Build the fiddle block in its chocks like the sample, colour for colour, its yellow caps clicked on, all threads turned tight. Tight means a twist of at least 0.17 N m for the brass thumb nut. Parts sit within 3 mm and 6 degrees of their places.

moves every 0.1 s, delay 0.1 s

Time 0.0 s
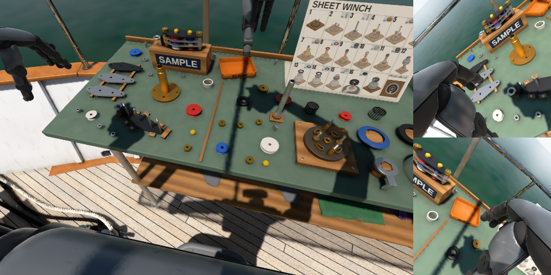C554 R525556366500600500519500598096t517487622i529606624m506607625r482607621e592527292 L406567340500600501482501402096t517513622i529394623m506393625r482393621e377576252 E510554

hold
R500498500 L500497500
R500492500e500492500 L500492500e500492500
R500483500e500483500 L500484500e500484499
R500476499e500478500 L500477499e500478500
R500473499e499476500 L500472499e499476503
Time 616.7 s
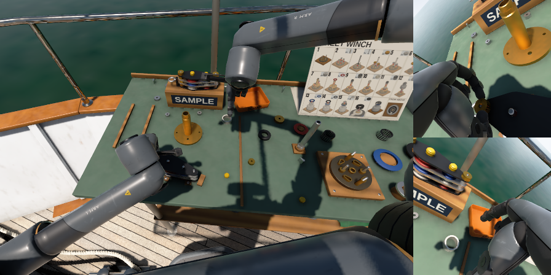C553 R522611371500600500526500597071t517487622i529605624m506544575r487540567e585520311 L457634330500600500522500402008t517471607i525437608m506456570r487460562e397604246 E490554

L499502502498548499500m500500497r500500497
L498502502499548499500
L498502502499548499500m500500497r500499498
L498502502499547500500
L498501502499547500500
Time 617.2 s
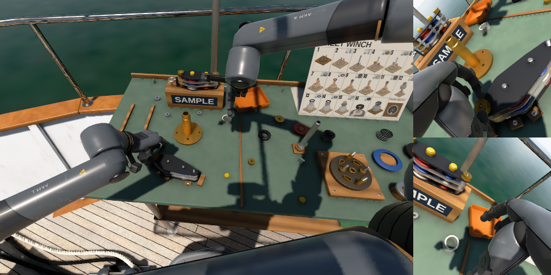C553 R522611371500600500526500597071t517487622i529605624m506544575r487540567e584520311 L458634330500600500431500427008t517471607i525437608m506456565r487459558e379580247 E490554

L498501502499547500500m500499498r500499499
L498500502499548500500
L499500501499548499500
L499500500499549499500t503485493i499514493r500499500
L499500500499547500500t502489495i499510495
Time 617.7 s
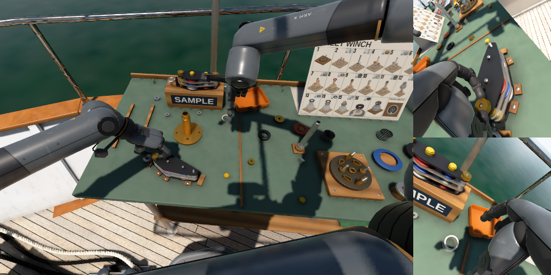C554 R522611371500600500526500597071t517487622i529605624m506544575r487540567e584520311 L458635329500600500400500497008t517470608i525437608m506455563r487458557e380572260 E490554

L499499499499540500500t501496498i500504498
L499499499499530500500t500501500i500500499r500501500
L499499499499517500500t500502500i500499499
Lt500503501i500498500
Lt500503500i500498500
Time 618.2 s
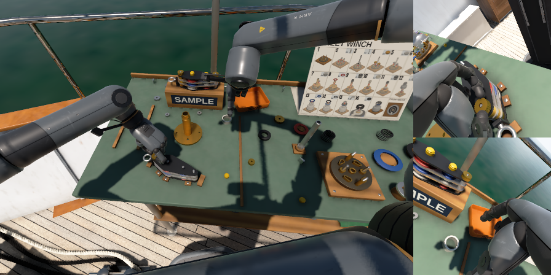C554 R522611371500600500526500597071t517487622i529605624m506544575r487540567e584520310 L458635329500600500413500549009t517471607i526435608m506455563r487458557e388573272 E490554

L501500500500501500500t500503500i500498500
L501500500m500501502r500500502
Lt500502500m500501507r500501505
Li500499501m500501508r500501505
L501500499500501500500m500501507r500501506
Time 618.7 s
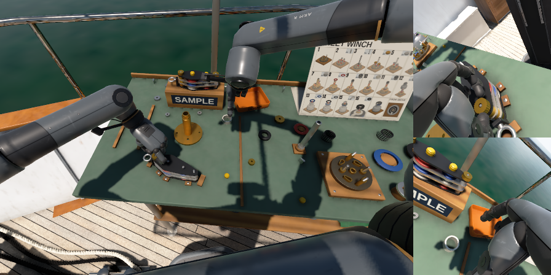C554 R522611371500600500526500597071t517487622i529605624m506544575r487540567e585520310 L458635329500600500413500550013t517474607i526433608m506456568r487459560e389573272 E490554

L501500499500500500500m500500505r500500505
L501500500500490500500r500500504
L500500501500478500500
L499501501501466500500m500500501
L498501501501457500500
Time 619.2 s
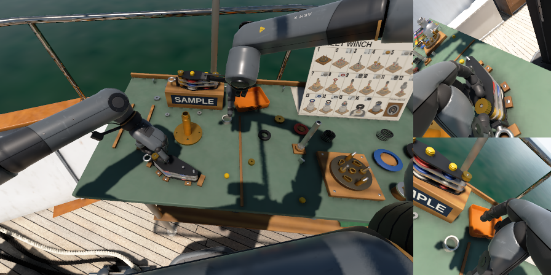C554 R522611371500600500526500597071t517487622i529605624m506544575r487540567e585520310 L459635329500600499403500523014t517475607i526432609m506456574r487460566e385574266 E490554

L498500501501453500500
L499500501502452500500
L499501500502452500500
L500501500501453500500
L501501499501453500500
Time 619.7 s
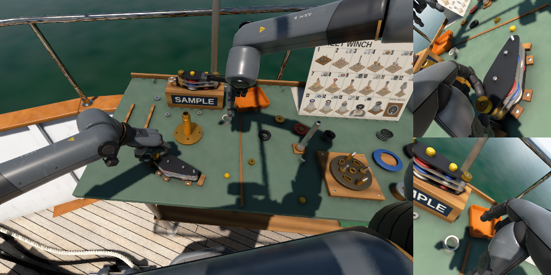C554 R522611371500600500526500597071t517487622i529605624m506544575r487540567e585520310 L458635330500600499416499446014t517475607i526432609m506457575r487460566e378573253 E490554

L500501499502453501500
L500501499502452501500
L500501499502452501500
L500501499502452502500
L500500499502452502500t501500500i500501500
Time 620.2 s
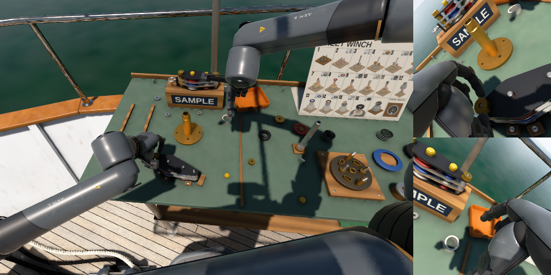C554 R522611371500600500526500597071t517487622i529605624m506544575r487540567e585520311 L457635330501600500488500401014t517475607i526432609m506457575r487460566e384590244 E490554

L500499499501452502500t501497499i500503499m500500499r500500499
L500499499501453502500t501498500i500502500m500499500r500500501
L501499498501460502500t500499500i500501500r500500501e537522517
L501500499501472501500t501494498i500505498m500500499r500500499
L500500500500495501500t501488496i499511495m500500497r500500497
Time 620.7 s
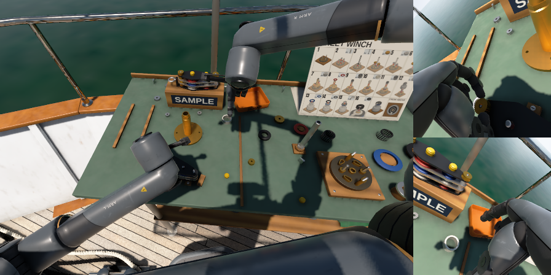C554 R522611371500600500526500597071t517487622i529605624m506544575r487540567e584520310 L457635329501600501563500422012t517474607i526434609m506456575r487460567e404608250 E490554

L499501500499517501500t502482493i499515492
L499501501499535500500t503482493i499514492m500500497r500500497
L499501502498546500500t503481492i499516491m500500497r500500497
L499502502498550500500m500500497r500500497e457464487
L499502503498551499500m500500497r500500497
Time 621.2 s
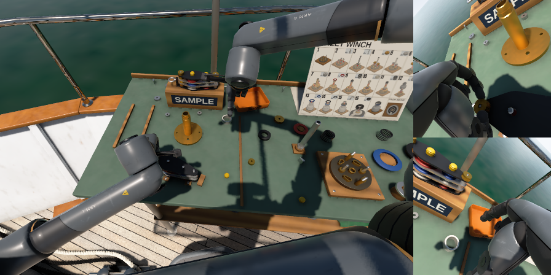C553 R522611371500600500526500597071t517487622i529605624m506544575r487540567e585520311 L457635330500600500518500402008t517471607i525437608m506456570r487460562e395602247 E490554

L499502503498551499500m500500497r500500497
L499502502499551499500
L498501502499551499500i499516491m500500497r500499498
L498501503499550500500
L498501503499549500500
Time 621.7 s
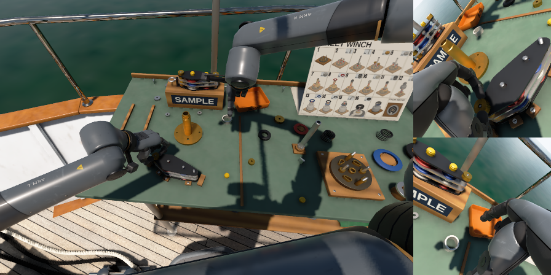C553 R522611371500600500526500597071t517487622i529605624m506544575r487540567e585520311 L458635329500600499431500428008t517471607i525437608m506456565r487459558e379580247 E490554

L498500502499548500500i499515492m500499499r500499499
L499500502499549499500t502484492m500499499
L500499501499550499500t502487494i499512494
L500499501499543499500t501495498i500505498
L500499500499532499500t500501500i500500499m500501501r500501501
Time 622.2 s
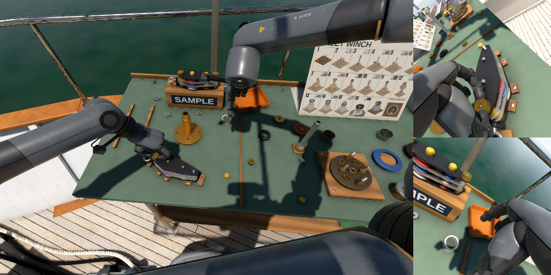C554 R522611371500600500526500597071t517487622i529605624m506544575r487540567e585520311 L459635329500600500400500508008t517470607i525437608m506455564r487458557e381570263 E490554

L500499500500509500500t500502500i500499500
L500500501500486501500t499503501i500498500
L499500501500467501500t500503500i500498500
L497501501501455500500i500498500
L497501500502451500500
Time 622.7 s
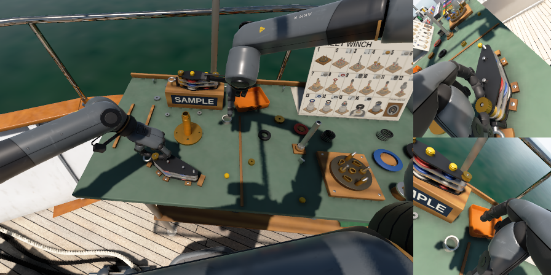C554 R522611371500600500526500597071t517487622i529605624m506544575r487540567e585520310 L459635329499600499400499493012t517474608i526434609m506456565r487459558e382571263 E490554

L499501500501451500500
L500501500501452500500
L501501499502453500500i500500499
L501501498502452501500i500499500m500500504r500501503
L500501499502451501500t500501500m500500506r500501506
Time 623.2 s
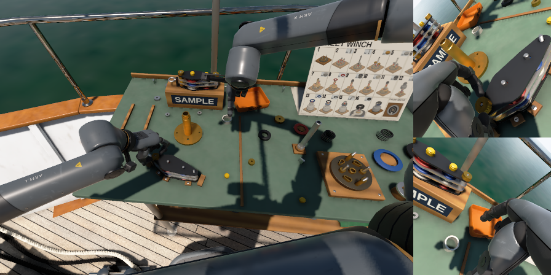C554 R522611371500600500526500597071t517487622i529605624m506544575r487540567e585520310 L458635329500600499443499418013t517474607i526433608m506456565r487459558e378576249 E490554

L500501499502449501500m500501507
L500500499502449502500m500500505r500500504
L500500499502449502500m500500504r500500503
L500499499502450502500
L500499498501456502500e541529518
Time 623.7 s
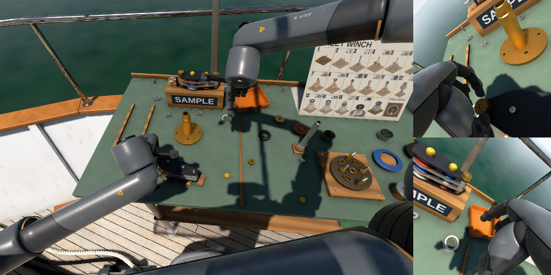C554 R522611371500600500526500597071t517487622i529605624m506544575r487540567e585520310 L457635329501600500533500405015t517475607i526432608m506456574r487460565e392598247 E490554

L501499498500465501500
L501500499500479501500
L500500499500491501500
hold
Lr500500501
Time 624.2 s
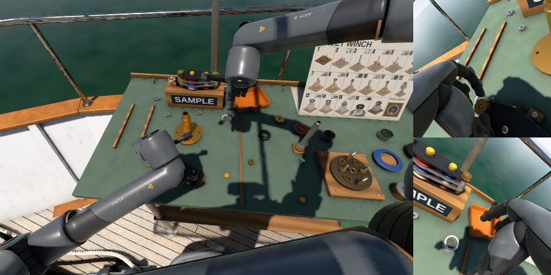C554 R522611371500600500526500597071t517487622i529605624m506544575r487540567e585520310 L456635329501600501570500429015t517475608i526432608m506456574r487460566e406608253 E490554

hold
L501500500
hold
hold
L500501500
hold
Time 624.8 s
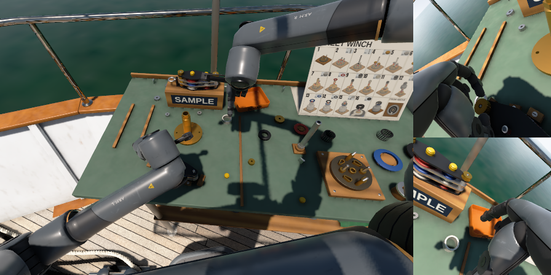C554 R522611371500600500526500597071t517487622i529605624m506544575r487540567e585520310 L457635329500600500570500429015t517475607i526432608m506456574r487460567e407608253 E490554

L500500500
hold
L500500500500501500500t500496500i500503500
L500500500500504500500t500495500i500504500
L499500500500508500500i500504500
L499500501499515500500t500502500i500504500
L499501501499524500500i500504501e475484493
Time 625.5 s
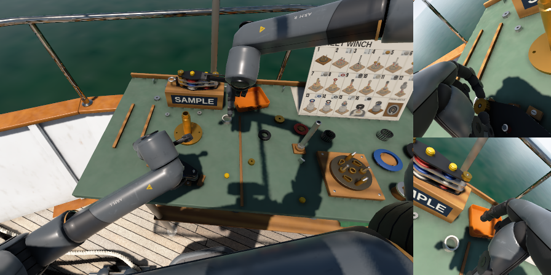C554 R522611371500600500526500597071t517487622i529605624m506544575r487540567e585520310 L457635329500600501566500424010t517473608i526436608m506456574r487460567e405607252 E490554

L499501502499535499500i500505500
L499501501499542499500t501494498i500503498r500500499
L499501501499545499500t501486495i499509494m500500497r500500497
L500500501499546499500t502480491i499514490
L500499502499546499500t502481492i499515490m500500497r500500497e470459497
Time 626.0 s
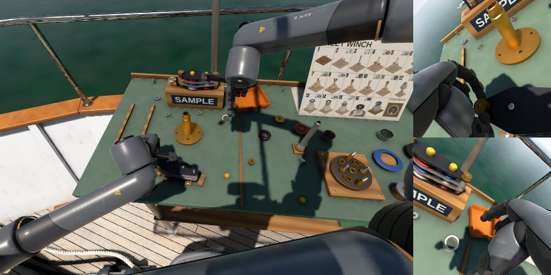C554 R522611371500600500526500597071t517487622i529605624m506544575r487540567e585520311 L457636330500600500499500400008t518472607i525439608m506456573r487460565e386592246 E490554

L499498502499545499500t503481492i499517490m500500497r500500497
L499498503499545498500m500500497r500500497
L499497503499545498500m500500497r500500497
L498497503499545499500m500500497r500500497
L498497503500545500500t503484493i499515491m500500497
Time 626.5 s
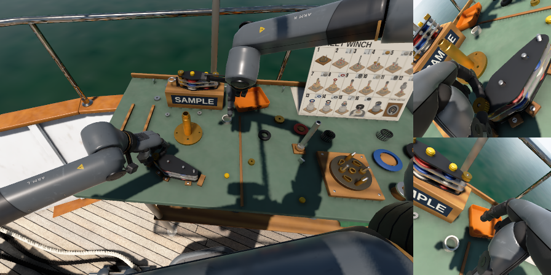C554 R522611371500600500526500597071t517487622i529605624m506544575r487540567e585520311 L459636329500600499430499429007t516471607i525439608m506456568r487460561e378575250 E490554

L499497502500545499500t503487495i499513493m500500497r500499498
L499496502499543499500t502492497i500509496m500500499
L500496502499536499500t501498499i500502499m500500501r500500501
L500496501499523499500t500501500i500500499m500500502
L499497501500500499500t499502500i500500499
